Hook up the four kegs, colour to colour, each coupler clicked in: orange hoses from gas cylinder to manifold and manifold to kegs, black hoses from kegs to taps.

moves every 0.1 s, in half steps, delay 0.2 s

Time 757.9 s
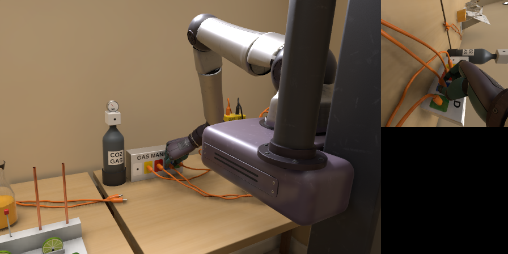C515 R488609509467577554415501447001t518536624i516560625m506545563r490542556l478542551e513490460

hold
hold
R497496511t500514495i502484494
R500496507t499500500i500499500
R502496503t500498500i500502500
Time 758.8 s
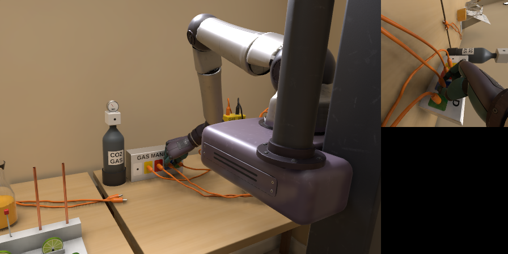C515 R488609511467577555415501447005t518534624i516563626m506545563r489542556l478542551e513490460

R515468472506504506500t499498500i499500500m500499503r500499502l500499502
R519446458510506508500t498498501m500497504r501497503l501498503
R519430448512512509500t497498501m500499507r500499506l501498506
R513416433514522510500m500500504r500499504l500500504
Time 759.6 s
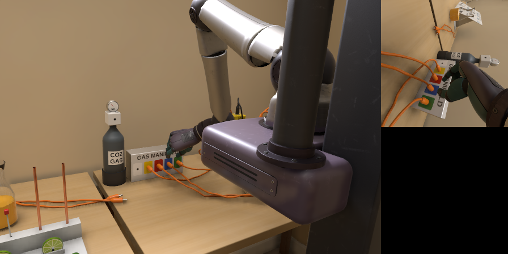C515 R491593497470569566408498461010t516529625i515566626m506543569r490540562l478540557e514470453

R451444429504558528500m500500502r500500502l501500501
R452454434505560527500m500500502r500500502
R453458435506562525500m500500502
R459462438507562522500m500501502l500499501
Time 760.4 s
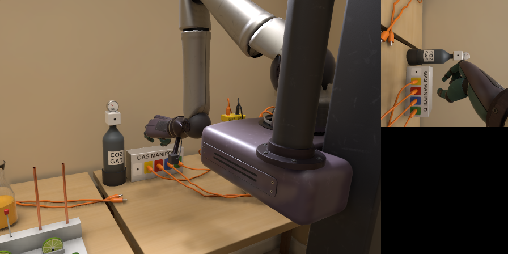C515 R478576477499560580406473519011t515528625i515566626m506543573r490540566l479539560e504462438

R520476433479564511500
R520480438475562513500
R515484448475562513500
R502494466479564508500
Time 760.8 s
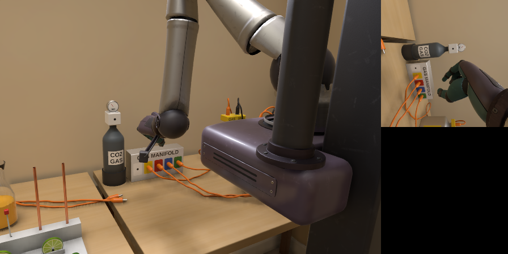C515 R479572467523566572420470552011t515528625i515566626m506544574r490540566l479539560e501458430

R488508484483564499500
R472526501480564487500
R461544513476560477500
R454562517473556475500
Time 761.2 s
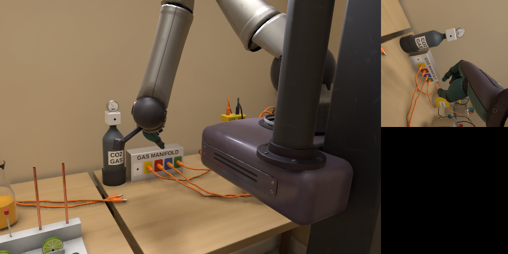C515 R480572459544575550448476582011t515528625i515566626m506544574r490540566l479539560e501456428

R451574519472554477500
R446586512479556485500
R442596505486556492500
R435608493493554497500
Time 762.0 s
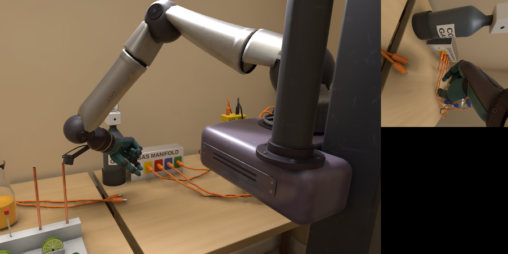C515 R463599459570571497505498600011t515528625i515566626m506544574r490540566l479539560e484496434

R467554485504518502500
R481532493
hold
R499504498
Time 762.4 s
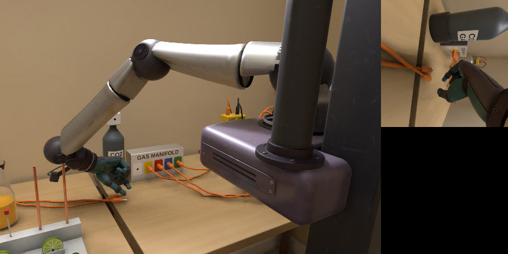C515 R455610456570571489519496598011t515528625i515566626m506544574r490540566l479539560e480511430

hold
R502500499500500500500
hold
hold
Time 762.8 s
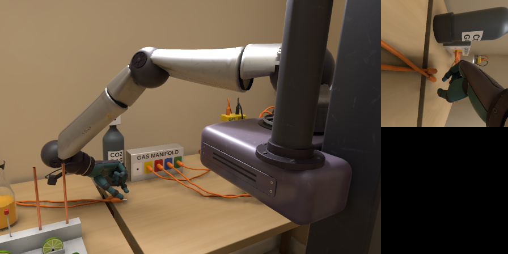C515 R454612456569571488521496598011t515528625i515566626m506544574r490540566l479539560e479514429

hold
R499506503
R499516506
R499526506
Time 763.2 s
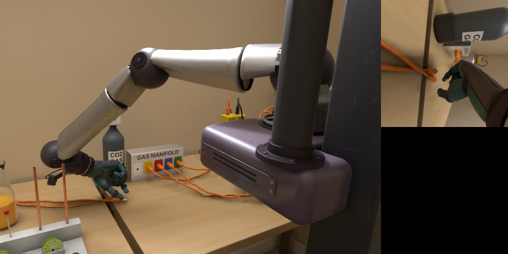C515 R454613456569571488521496598011t515528625i515566626m506544574r490540566l479539560e479514429

R500530504
R500526500
R501520497
R501512490
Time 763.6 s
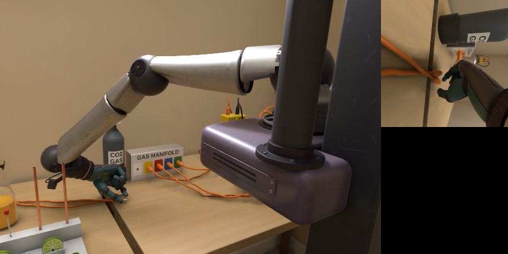C515 R453617457569571488521496598011t515528625i515566626m506544574r490540566l479539560e479518428

R502506485
R503502479
R503500475
R502500473t500499500
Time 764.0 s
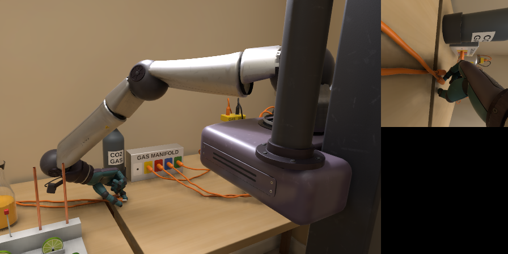C515 R453619455569571488521496598011t515529624i515566626m506544574r490540566l479539560e479521427

R502500473
R502500477
R502498485
R502498492t501498501
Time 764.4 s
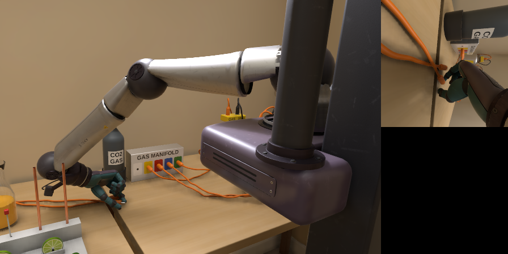C515 R453619451569571488521496598010t514529624i515566626m506544574r490540566l479539560e478520426

Rt502498501
hold
Rt502499500
hold
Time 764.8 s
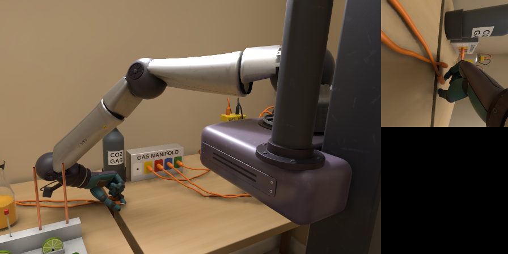C515 R453619450569571488521496598011t514528625i515566626m506544574r490540566l479539560e478520425

hold
R502498503t502499500
R503498508500498500500
R497496511500496500500
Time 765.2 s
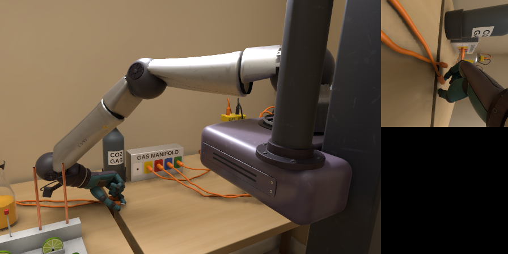C515 R453619450569571488521496598011t514528624i515566626m506544574r490540566l479539560e478520425

R490496511500494500500
R484498508500494500500t502501500
R480500503500494500500
R482502502
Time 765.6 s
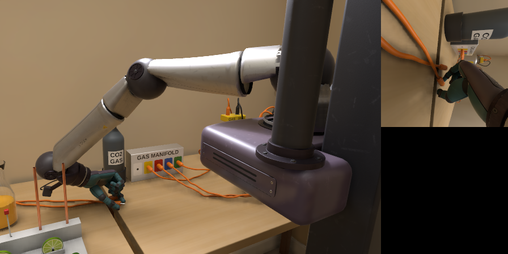C515 R451619452570571490518497598013t516527624i515566626m506544574r490540566l479539560e478521425

R486502500500496500500t499501500
R493502500
hold
Rt499500500
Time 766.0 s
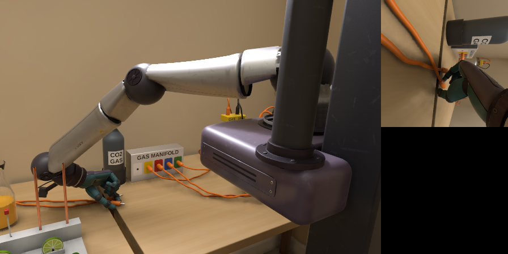C515 R449619452570571491516497599012t516528624i515566626m506544574r490540566l479539560e477523423

hold
hold
R504498500t500505500i501494500
R507498500
Rt500505500i501493500
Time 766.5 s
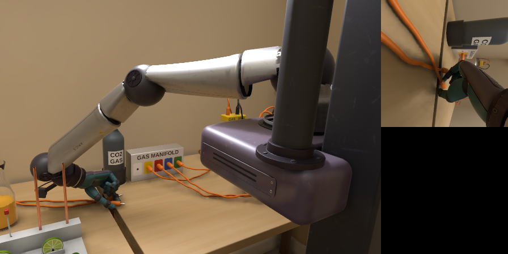C515 R448619452570571491516497599011t515528624i515566626m506544574r490540566l479539560e477524423

R506500499t500505500i501492500
Rt500504499i501493498
Rt501516494i503483493m500500498r500501498l500501498
Rt503526489i505473487m500500497r500500497l501500497
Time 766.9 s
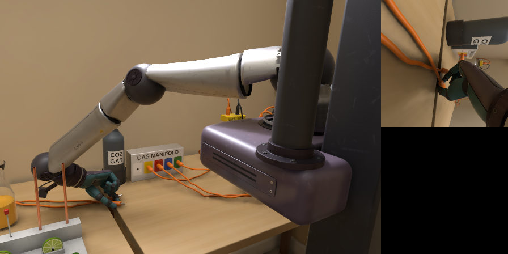C515 R449619452570571492516496599005t515533625i515561627m506544574r490540566l479539560e477523423

Rt504529487i506471486l501501497
Ri506470486m500500497r500500497l501501497
Rm500500497r500500497
Rt503527488m500500497l500500498
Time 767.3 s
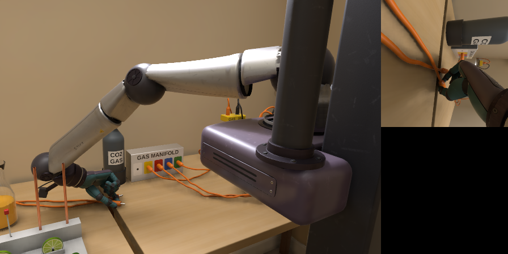C515 R449619452570571492516496599002t515535624i516559626m506544572r490540563l479539557e477523423

Rm500500497r500500497l500500498
hold
Rm500500497r500501497l500501498
R504492500497500502500
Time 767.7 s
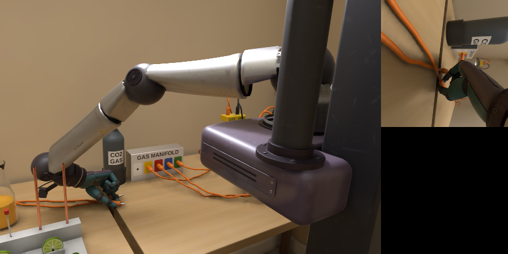C515 R449619452570571492516496599002t515535624i516559626m507544568r490540560l479540554e477523423

R507476503493500504500m500500497r500501498l500501498
R510452508488500507500t503524490i505473488m500500497r500501498l500501498
R515424512485502510500t502516494i503481492
R522400517485500510500t501512497i502485495m500501498r500501499
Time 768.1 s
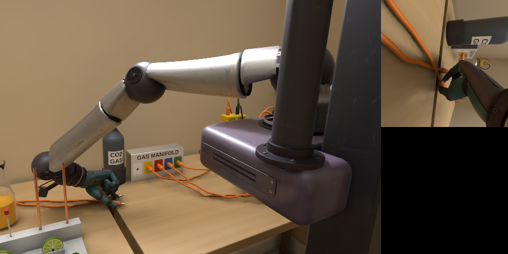C515 R449618452569571490516499599002t515535624i516559626m507544565r490541557l478541552e478519426

R532380518486498508500r499501499e539362551
R546368516493488504500t502513496r499502499
R557364509502476499500t502516494i503485494
R569370502510464496500t502514495i503486495r500501500
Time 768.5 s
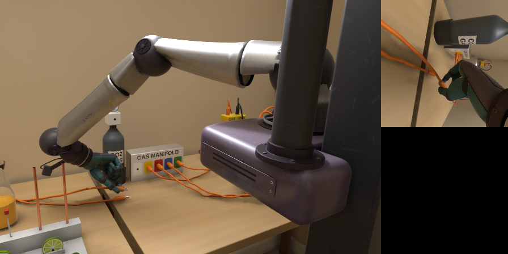C515 R452605454566574485515507599004t515533625i516559626m507545563r490542556l478542551e482504433

R575380496515456493500t502515495i503484494
R583398493517448494500t502513496i502486495
R589418492519444493500
R599444493520440495500t501513496
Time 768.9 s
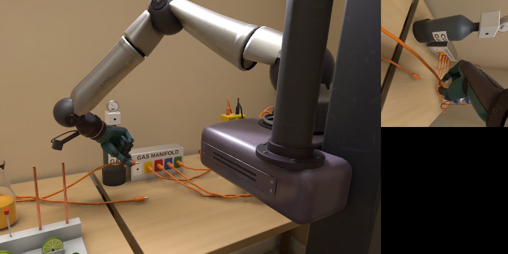C515 R461584456568574498499504600003t516534624i517559626m507545563r490543556l478542551e490479435

R612472494520440495500
R618494497519440493500
R617510498519440493500
R593520499515438490500
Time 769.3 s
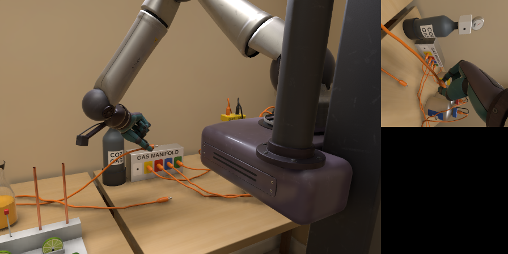C515 R478573456565569532463492592003t516534624i516559626m507545563r490543556l478542551e499459429

R557528497512436485500
R524534501509434480500
R503542508507434474500
R491548515506434472500
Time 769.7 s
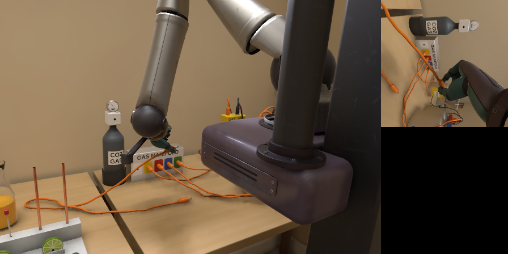C515 R492576458552561559433488573003t516534624i516559626m507545563r490543556l478542551e496461428

R486554523506434472500t502516495i502483494
R480554529505432478500t502519493i503480492e477558519
R475554532503432489500t503522491i504477490e487558532
R468552536496432500500t503525490i505475489
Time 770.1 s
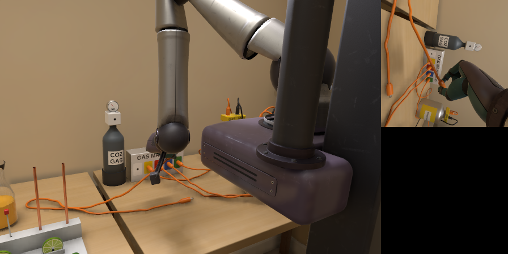C515 R490582460538553576412496547003t516534624i516559626m507545563r490543556l478542551e492467428

R459550540486434508500t503527489i505472487
R452550544477436512500t503528488i506471486
R446548550471438513500
R446550557468440508500
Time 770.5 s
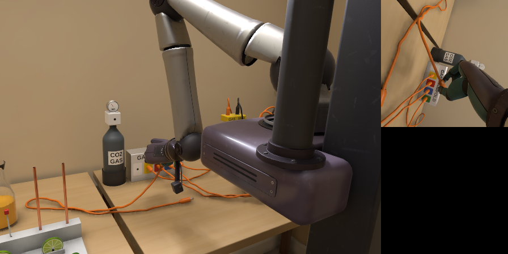C515 R482592467505554584400499507002t516535624i516559626m507545563r490543556l478542551e492476436

R450552567469440503500
R456552572475442494500
R462548571481448488500
R469540564488458484500
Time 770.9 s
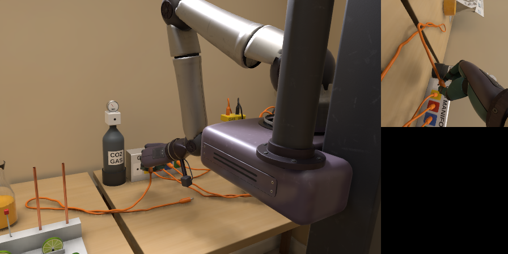C515 R473600474479565573403494478002t516535624i516559626m507545563r490543556l478542551e497479443

R477530550493468485500
R486520535495478489500
hold
Rt502521492i504477490
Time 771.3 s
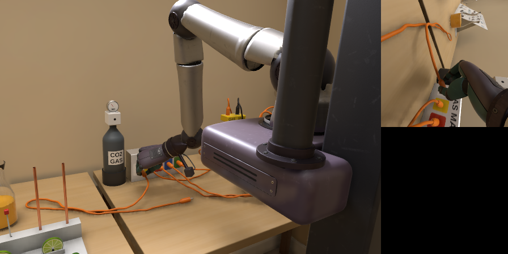C515 R466608484467573560411498454002t516535624i516559626m507545563r490543556l478542551e501483449

Rt501512496i503485495
hold
hold
hold
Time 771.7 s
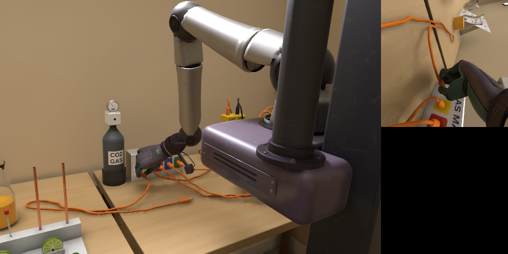C515 R465609487466575557414500449003t516535624i519559626m507545563r490543556l478542551e501484450

hold
R499496503
R497494507500502500500
R495494510500504500500
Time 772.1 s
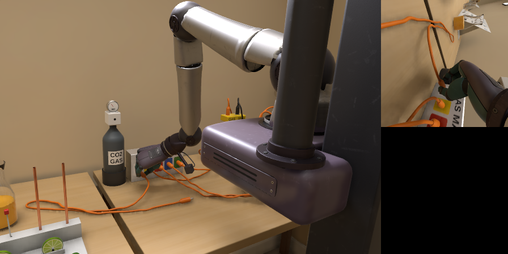C515 R465609487466575557414500450003t516534624i517560626m507545563r490543556l478542551e501484450

R495494510
R496494512501504502500
R494494513
R494496513
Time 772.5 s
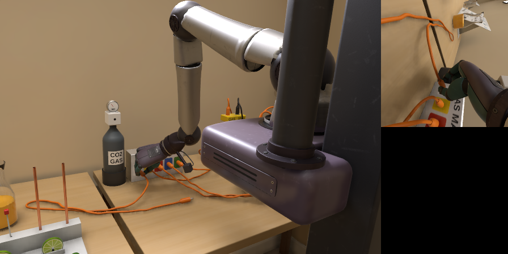C515 R464609488467575558413500451003t516534624i517560626m507545563r490543556l478542551e501484450

R494498513
R495500510
R495498510
R494496513
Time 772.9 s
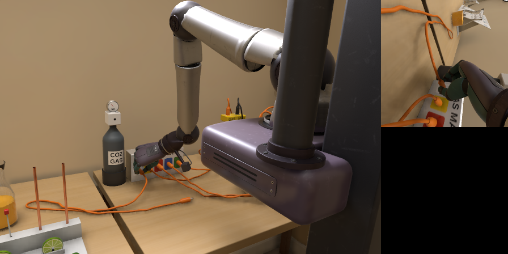C515 R463608490467574558412499452003t516534624i517560626m507545563r490543556l478542551e502484450

R495496515t501514495i502483493
R493496516t501518494i502480492
R496496517t501521492i503477490
R494494518t502524491i504475489
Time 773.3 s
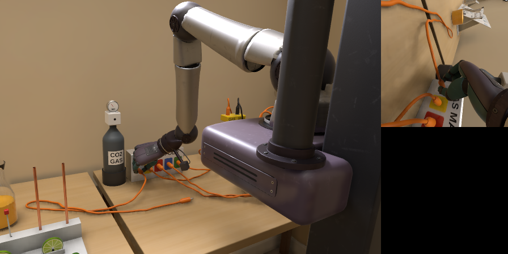C515 R462608492467574558412499452003t516534624i517560626m507545563r490543556l478542551e502484450

R495494522t502527489i506472487
R491496524t502530487i506470485
R493496523
hold
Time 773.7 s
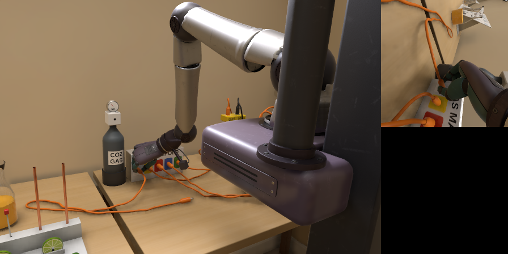C515 R461608493467575558413499451003t518534624i516559625m507545563r490543556l478542551e502485450

hold
R500496512t500525489i504474488
R501496509t500511496i502489496
R503496505t500499500i500501500
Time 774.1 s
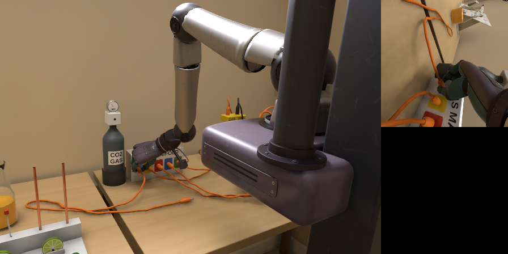C515 R461608494467575557413499451002t519534624i516559625m507545563r490543556l478542551e502485451

R506496501t500497500i499503500
R507496496t499495500i498504500
R511494488t497494500i498504499m500499504r500498504l500499503
R517476478t497496500i498503499m500497505r500499503
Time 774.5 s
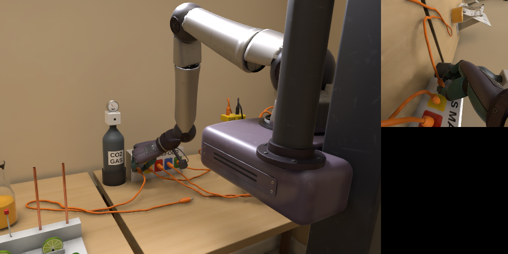C515 R461608494467574558412499452006t519532624i517562626m507545563r490543556l478542551e502485451

R524454464500502500500t497499500m500499508r500498507l501498506
R538428448500510500500m500500505r500500504l500499503
R549416432500522500500m500500503r500500504l500500503
R560422425501544502500i500499500m499500502r500500502l500500502
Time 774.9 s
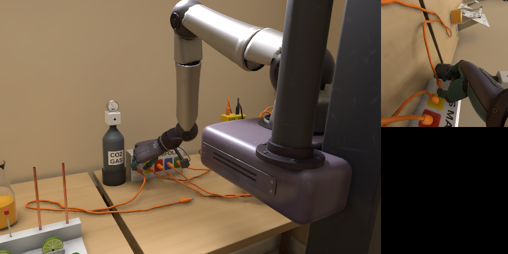C515 R463605492467574558412499452011t516528624i515566625m507543568r490542560l478541554e502481449

R564440425502562503500m499500502r500500502
R567462433501574502500m500500502
R567480442503580501500m500500502r500500501l501500501
R567492449503584501500t499500500m500500502r500499501
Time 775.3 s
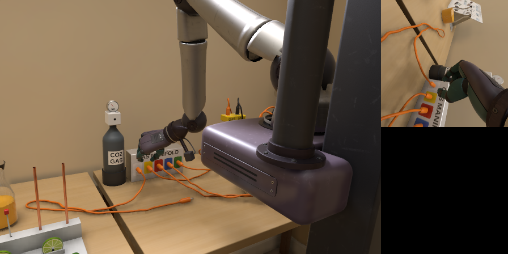C515 R471593481478574564405498470011t516529624i515566625m506543571r490541564l478540558e503467441

R565500453504586500500
R562506456504586500500m500501501r500499501l500499501
R562512459504586500500
R558518461504586500500
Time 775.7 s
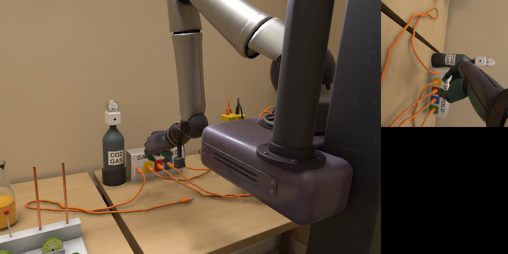C515 R482590472508573567401497515011t515529624i515566625m506543573r490541565l479540559e496464431

R558526464503586498500
R553534467503586498500
R552546470502584499500
R544562473502574499500
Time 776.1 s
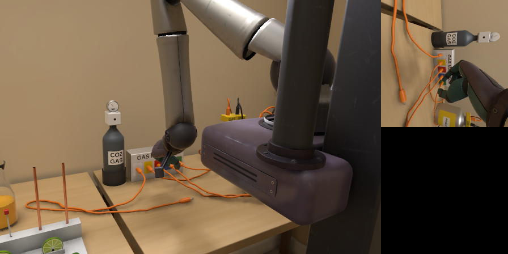C515 R493593466539572558419496558011t515529624i515566625m506544574r490540566l478539560e488467421

R537574480502562499500
R525574487502540499500
R516566495
R508544497
